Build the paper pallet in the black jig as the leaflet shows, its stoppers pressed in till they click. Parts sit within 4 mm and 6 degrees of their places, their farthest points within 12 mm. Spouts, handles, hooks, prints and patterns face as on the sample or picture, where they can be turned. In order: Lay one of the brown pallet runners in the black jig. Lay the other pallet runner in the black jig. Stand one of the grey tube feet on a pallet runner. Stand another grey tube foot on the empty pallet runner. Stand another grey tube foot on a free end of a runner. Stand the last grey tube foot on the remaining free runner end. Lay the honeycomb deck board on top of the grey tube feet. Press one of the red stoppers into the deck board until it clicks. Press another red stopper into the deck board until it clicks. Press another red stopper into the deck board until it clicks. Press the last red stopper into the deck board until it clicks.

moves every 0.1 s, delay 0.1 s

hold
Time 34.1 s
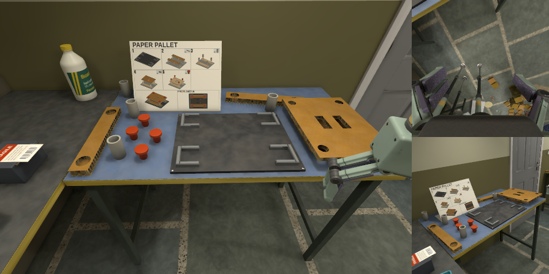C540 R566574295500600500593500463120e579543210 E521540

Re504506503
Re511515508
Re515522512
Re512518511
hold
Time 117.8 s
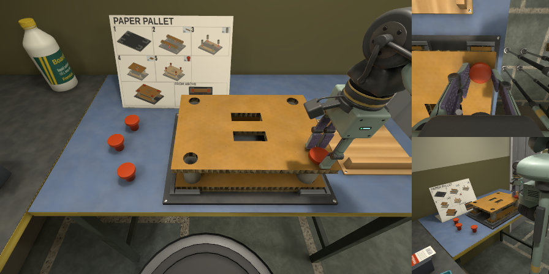C549 R563590316500600501499501400043e583550230 E500549

R500506500
R500508500
R500510500
R500512500
R500514500
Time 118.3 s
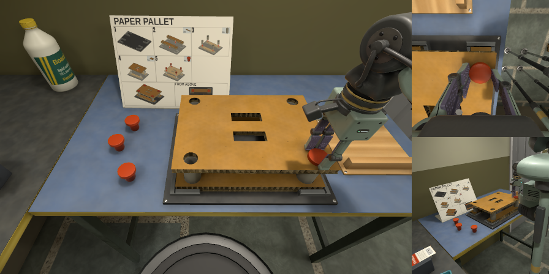C549 R563591316500600502499502400043e583550230 E500549

R500516501
R500519501
R500501501
hold
hold
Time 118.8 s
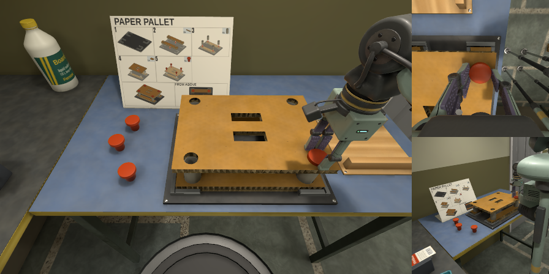C549 R563591316500600501499501400043e583550230 E500549

hold
R500502500500500500500
hold
R500501500499500500518
R499500500
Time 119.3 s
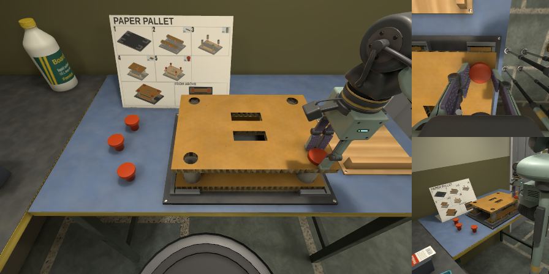C549 R563591316500600501499501400043e583550230 E500549

R499499500
hold
hold
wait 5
R501500499
hold
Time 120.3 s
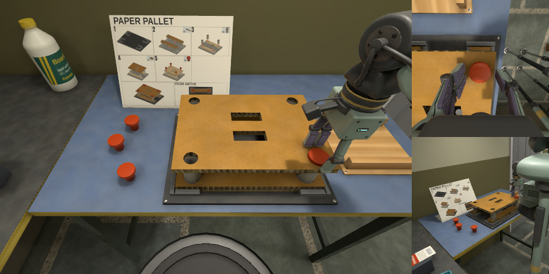C549 R563590316500600501499501400061e583550230 E500549

hold
hold
R497490500
R493479500500500500503
R480470501
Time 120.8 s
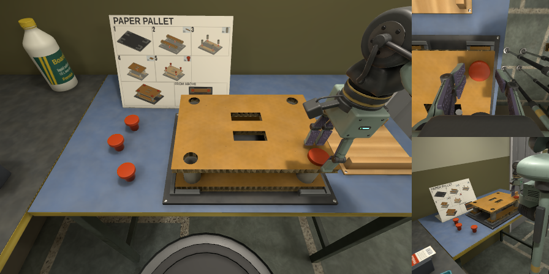C549 R562586316500600501499501400063e582548230 E500549

R467468501
R455473502e495480517
R450481502e499489524
R445489502e501495532
R445495502e502499536
